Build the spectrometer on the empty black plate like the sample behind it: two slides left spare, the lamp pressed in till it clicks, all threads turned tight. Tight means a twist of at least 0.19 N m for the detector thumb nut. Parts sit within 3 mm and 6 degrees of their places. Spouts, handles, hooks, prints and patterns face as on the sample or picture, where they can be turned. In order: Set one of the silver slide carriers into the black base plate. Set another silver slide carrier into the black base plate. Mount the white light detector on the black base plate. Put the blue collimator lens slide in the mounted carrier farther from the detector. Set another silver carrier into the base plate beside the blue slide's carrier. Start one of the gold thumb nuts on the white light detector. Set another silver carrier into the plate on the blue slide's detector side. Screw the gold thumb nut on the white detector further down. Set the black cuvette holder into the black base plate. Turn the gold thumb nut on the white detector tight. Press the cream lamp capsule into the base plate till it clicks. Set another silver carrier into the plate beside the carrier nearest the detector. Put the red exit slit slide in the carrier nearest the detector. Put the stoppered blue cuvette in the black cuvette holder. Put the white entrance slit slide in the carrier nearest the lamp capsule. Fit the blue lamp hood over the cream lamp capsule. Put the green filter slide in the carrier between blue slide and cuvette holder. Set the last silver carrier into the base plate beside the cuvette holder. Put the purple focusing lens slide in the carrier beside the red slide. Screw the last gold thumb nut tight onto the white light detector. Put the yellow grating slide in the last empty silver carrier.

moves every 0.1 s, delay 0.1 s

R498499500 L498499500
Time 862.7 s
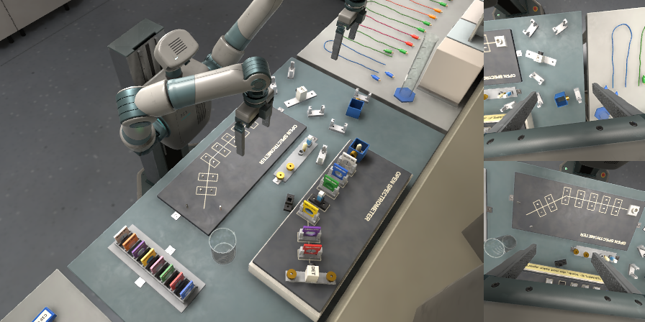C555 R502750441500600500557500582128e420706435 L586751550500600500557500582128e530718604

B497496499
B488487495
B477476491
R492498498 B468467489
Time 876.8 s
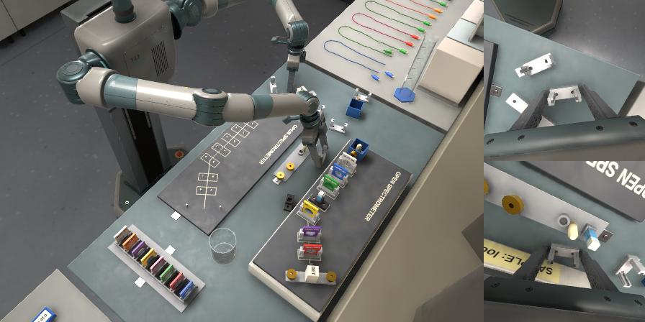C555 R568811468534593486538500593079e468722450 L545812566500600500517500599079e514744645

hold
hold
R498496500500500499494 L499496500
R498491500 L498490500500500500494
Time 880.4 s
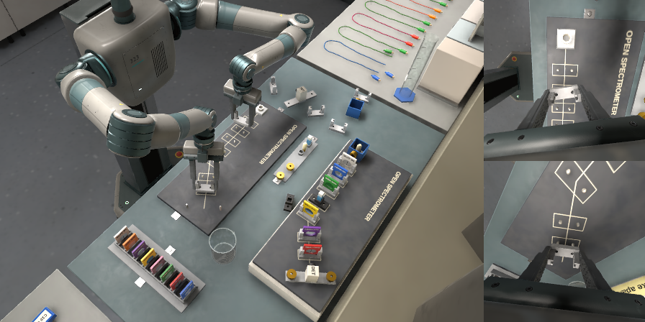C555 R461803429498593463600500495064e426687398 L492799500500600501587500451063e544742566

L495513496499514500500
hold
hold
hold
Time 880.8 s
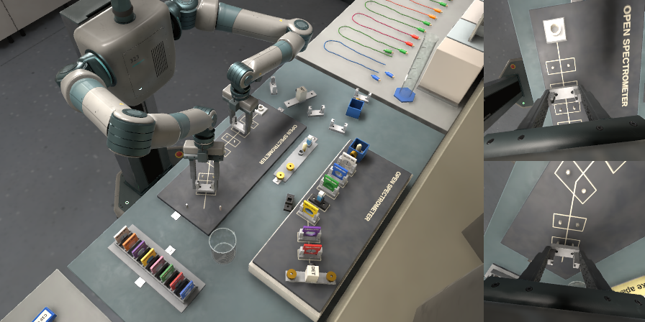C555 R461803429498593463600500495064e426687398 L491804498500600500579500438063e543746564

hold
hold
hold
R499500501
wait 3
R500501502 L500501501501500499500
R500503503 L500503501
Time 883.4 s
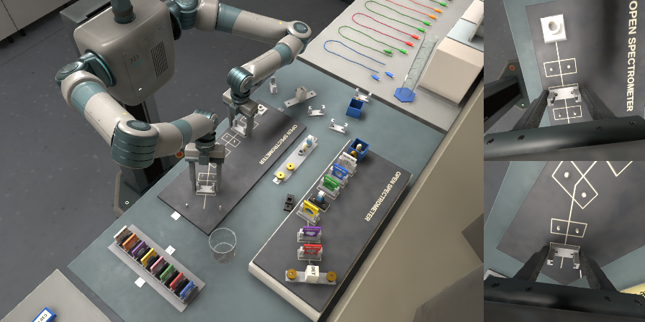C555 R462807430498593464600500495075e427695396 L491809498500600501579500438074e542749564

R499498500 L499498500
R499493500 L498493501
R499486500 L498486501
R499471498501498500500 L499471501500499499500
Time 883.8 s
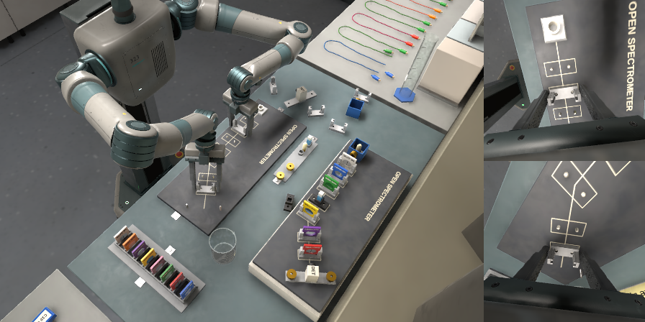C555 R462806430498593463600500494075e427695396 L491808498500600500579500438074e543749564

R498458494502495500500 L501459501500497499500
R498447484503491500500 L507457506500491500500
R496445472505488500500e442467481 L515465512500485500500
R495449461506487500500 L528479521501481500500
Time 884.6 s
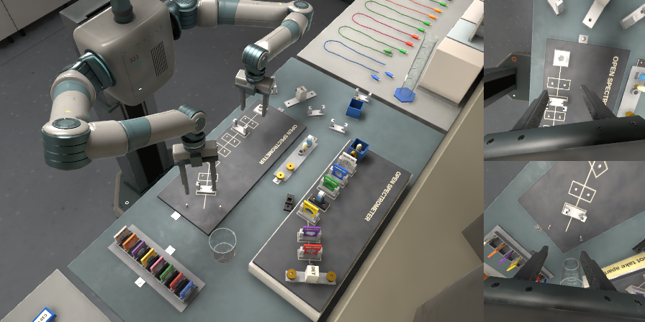C555 R460779410505596473598500518075e395680385 L506792509500600501594500465072e544738579

R494498448505485501500e457517484 L548500536500478500500
R493500447505485502500e462516487 L548499535500478499500
R493500448505485502500 L548499535500478499500
R493500448505485502500 L548499536500478499500
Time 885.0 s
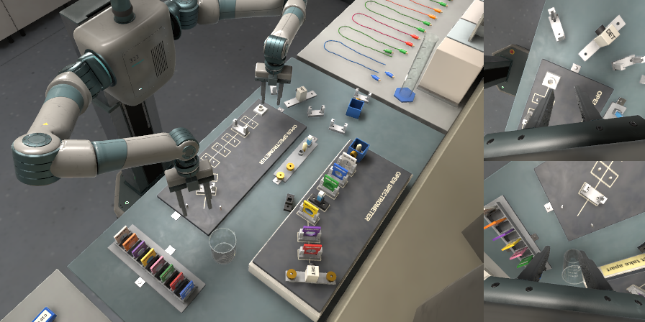C555 R458778392507598481594500535067e378686378 L522792521500600501600501491047e541736600

R493500448504485502500 L548499536500478499500
R493499448504485503500 L548499536500478499500
R493499448504485503500 L547499535500478499500
R493500448504485503500e497513496 L545501533500477500500
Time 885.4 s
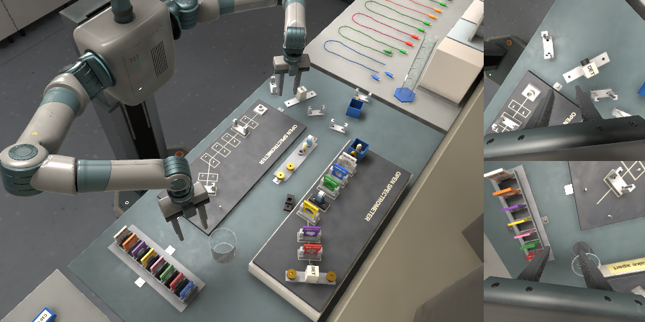C555 R457778374507599488586500551067e369692375 L539792533500600501598500518047e536734616

R493504448504485503500e502511497 L540503529500478500500
R493513447504485503500 L529506522500481499500
R493523448504485503500 L517508514501485499500
R492533452504485504500 L508507507501490499500
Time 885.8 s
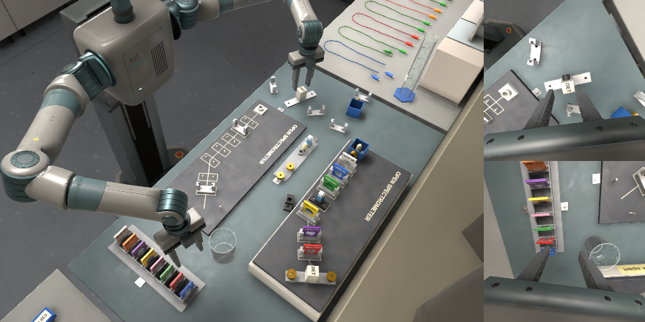C555 R455781355505600495575499566067e368697374 L552793542499600500591501542047e531733624

R493535458503486504500
R495528471502488503500
R497518483501491502500
R498508493
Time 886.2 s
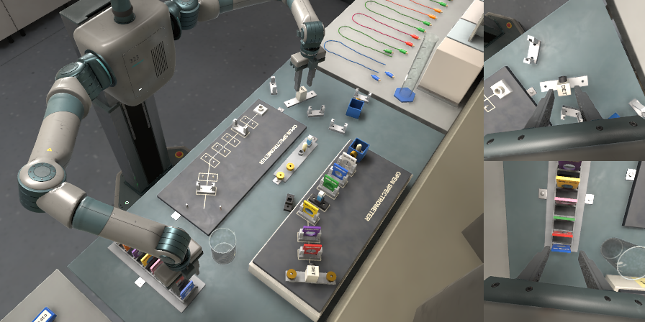C555 R453792341501600500564499577067e374705372 L554795543500600501588500548047e531734625

hold
hold
hold
R499504500 L499504500499500500500
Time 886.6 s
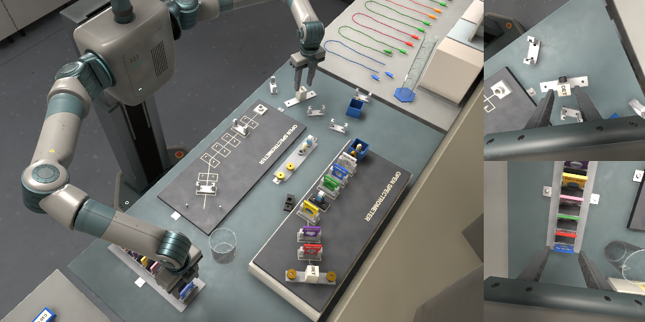C555 R453793340500600500562499579067e375707372 L554795543500600501588500548047e531734625

R498509499499500500500 L499510500
R498516499 L498517500e500502500
R498519500 L498522500
R499518501 L499522500
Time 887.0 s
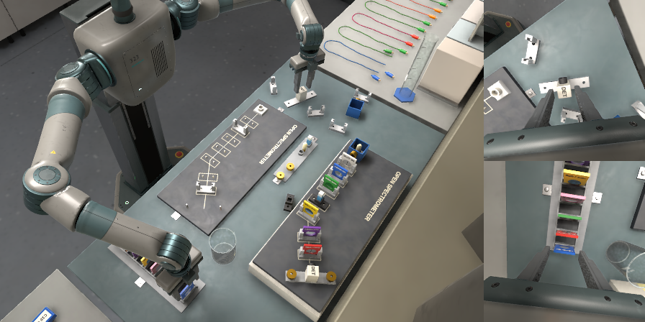C555 R452797340500600500562500579067e376708372 L553799543500600500588500548047e531734625

R499513501 L499520500
R499507501 L499515501
L499510501
hold
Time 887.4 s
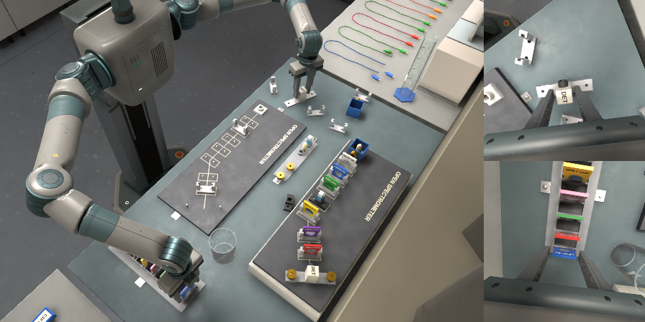C555 R452802340500600500562500579067e376711371 L553806543500600500588500548047e530736625

hold
hold
hold
L499499500499501500479
hold
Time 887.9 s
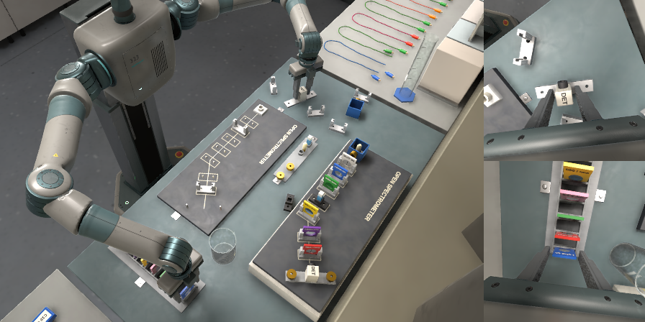C555 R452802340500600500562500579067e376711371 L554807543500600500588500548047e530736625

hold
L499499500500500500500
L499496500
L499491500500500500492
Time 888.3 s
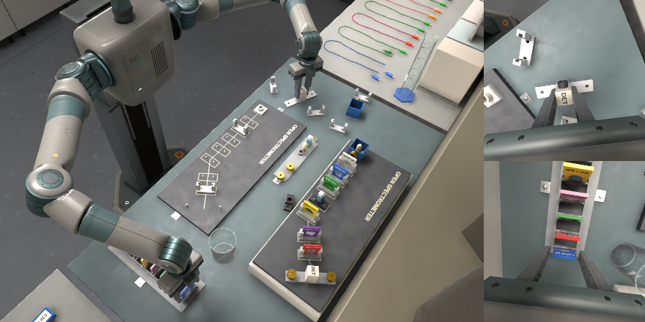C555 R452802340500600500562500579067e376711371 L553807543500600500588500547032e530736626

L499478500
L499463500
L494452494
R499499500 L486448483500501500500
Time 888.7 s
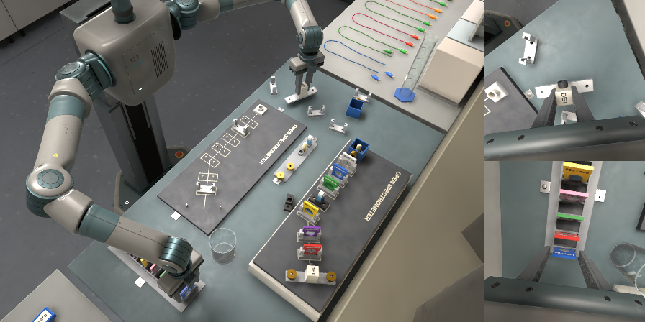C555 R453802340500600500562500579067e376711371 L553799543500600499588500547032e530735626

L476456469500503500500
L467471456500504500500
L462485448501506500500e523498447
L459494444500507500500
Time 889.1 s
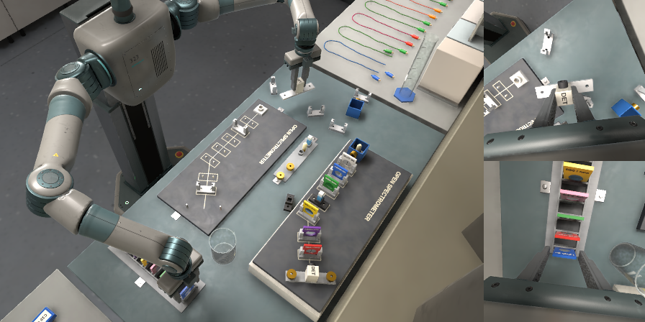C555 R453802340500600500562500579067e376711371 L545785532500600499590500544032e535732618

L458497444500507500500
L457499444499507500500
L457499444499507501500
L458499444500507501500
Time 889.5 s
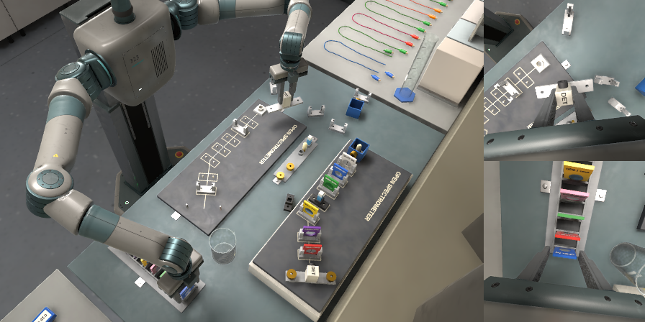C555 R453802340500600500562500579067e376711371 L532785512500600500593500536032e542732598

L458499443500508500500
L458499443500508500500
L458499444499507500500e499492429
L458498445499507500500e496485432
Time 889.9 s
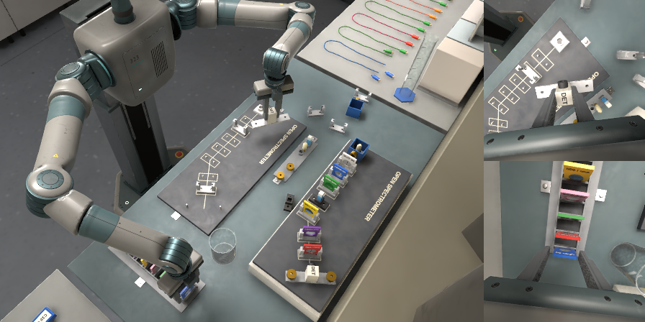C555 R453802340500600500562500579067e376711371 L517785492500600501596500528032e545734573

L458498445499507500500e492486432
L458499445499508500500e488491432
Re506498501 L459499444499507500500
L459499444499507500500
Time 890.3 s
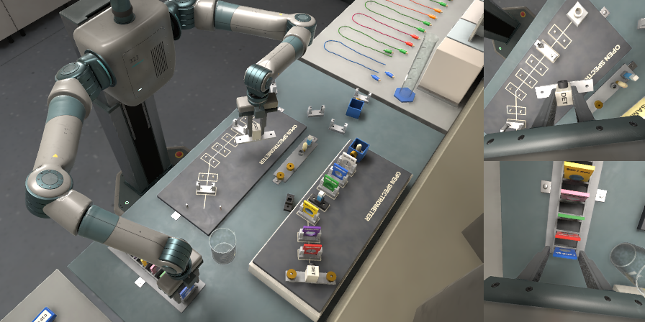C555 R452802340500600500562500579067e376711371 L503785472500600501598500519032e543729549

L459498444499507500500
L458499445499507500500
L458499445499508500500
L458499445499508500500
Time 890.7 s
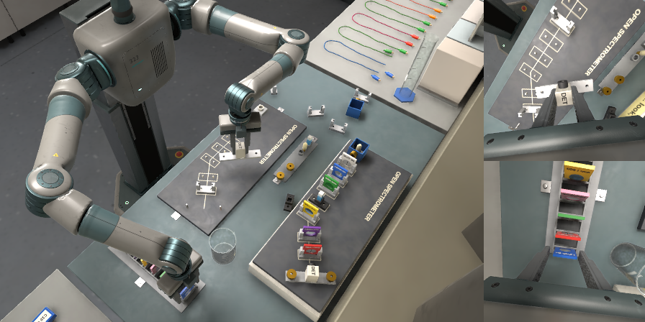C555 R452802340500600500562500579067e376710372 L489785452500600501599500511032e535728526

L459498445499507500500
L459498445499507500500
L459501445499507500500
L459505445499507500500
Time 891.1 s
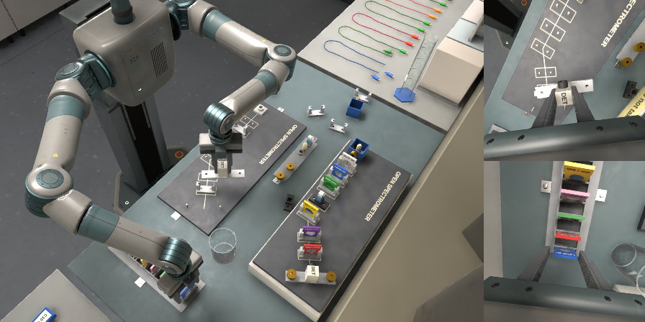C555 R452802340500600500562500579067e376710372 L475785432500600501600500502032e523728505

L462513449499506500500
L468521457499504500500e459510465
L477524469498503500500e469512475
L487520483e482509486
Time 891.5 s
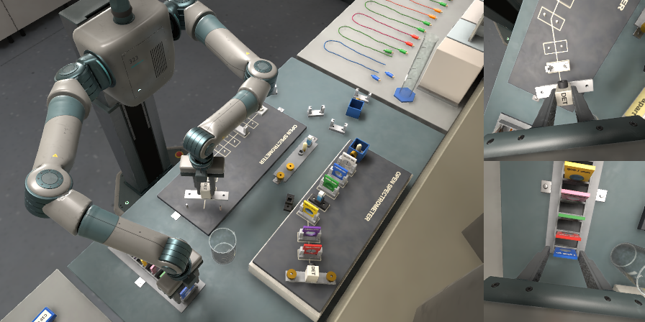C555 R452802340500600500562500579067e376710372 L462790415500600501600500495032e507729489

L495513494
hold
hold
hold
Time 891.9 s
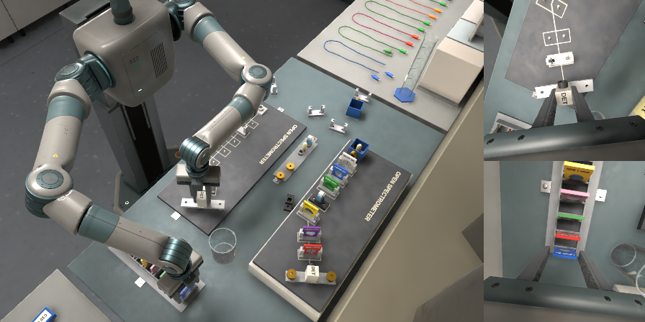C555 R452802340500600500562500579067e376710372 L460794412500600500600500494032e503732486

hold
hold
hold
L501498503
hold
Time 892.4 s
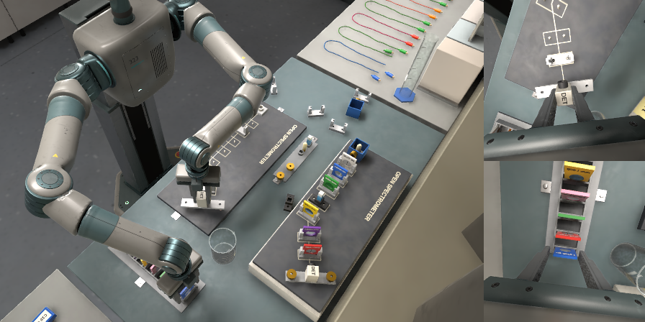C555 R452802340500600500562500579067e376710372 L460795412500600500600500494032e503732486

hold
hold
hold
L500501502501500500500
L499503502
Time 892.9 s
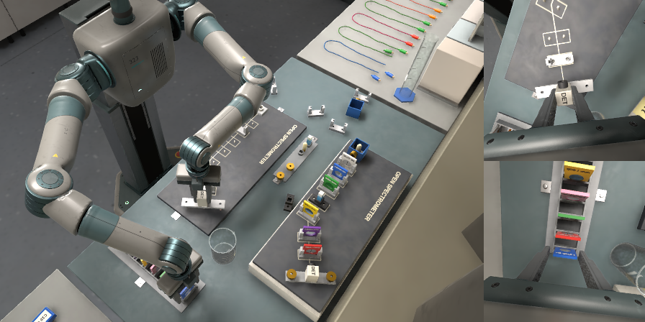C555 R452802340500600500562500579067e376710372 L461794412500600500600500494032e503732486

L499505502
L499505502
L500504502
L500503502
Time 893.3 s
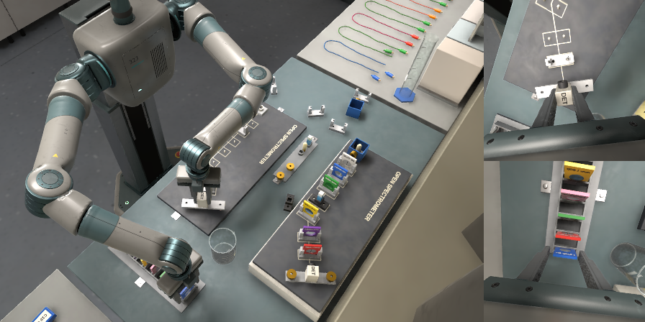C555 R452802340500600500562500579067e376710372 L460796412500600501600500494032e503733486

L500503501
L500503501
L499502501
hold
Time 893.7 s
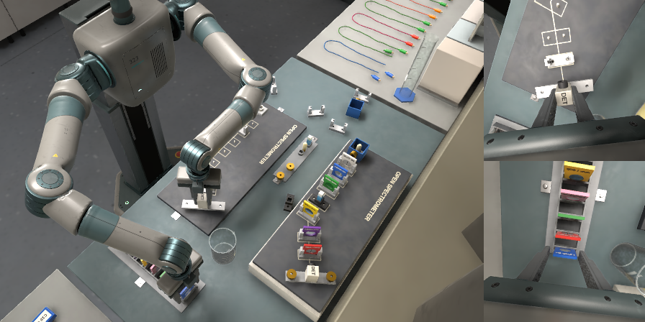C555 R452802340500600500562500579067e376710372 L461798412500600501600500494032e503734486

hold
L500499502
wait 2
R500498502500500500480 L500502502
L500506502
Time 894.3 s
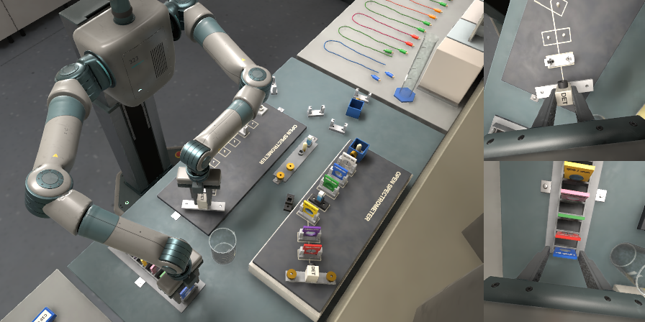C555 R452802340500600500562500579064e376710372 L461798412500600501600500494032e503734486

L500509502
L500510502
R499499502500500500496 L500508501
L500505501
